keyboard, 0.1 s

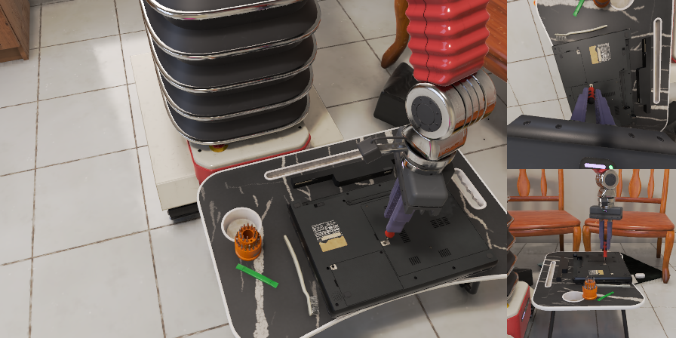R 234 646 384, 0 100 0, 5 0 100, 16. Camera 1023, -1 79 61, 100 1 0

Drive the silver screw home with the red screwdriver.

> w1 e11 x10
